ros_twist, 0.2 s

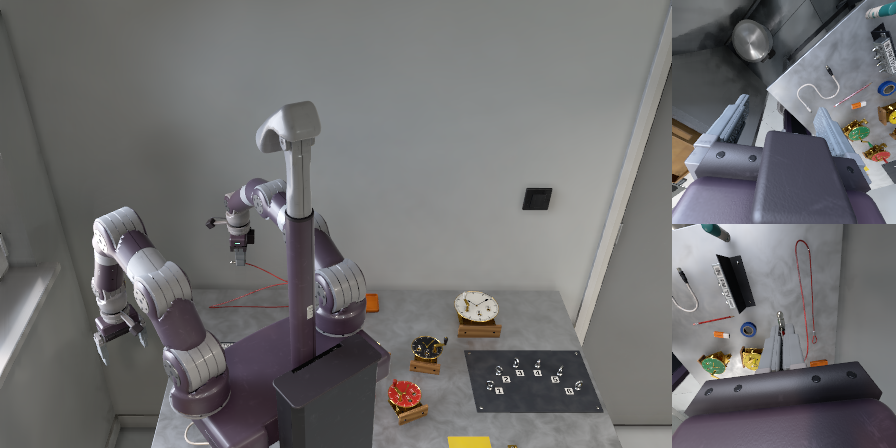R 611 -234 297, 3 1 -100, 80 -61 2, 7. L 438 222 335, 0 0 -100, 0 -100 0, 94. Base. Camera -868 562 1645, 63 -50 -59, -62 -79 1

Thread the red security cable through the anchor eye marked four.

right_twist: {linear: {x: 0.057, y: 0.005, z: 0.241}, angular: {x: -0.05, y: -0.26, z: 0.01}}
right_gripper: {position: 0.000}
left_twist: {linear: {x: 0.000, y: 0.000, z: 0.000}, angular: {x: 0.00, y: 0.00, z: 0.00}}
left_gripper: {position: 0.094}
cmd_vel: {linear: {x: 0.000, y: 0.000}, angular: {z: 0.00}}
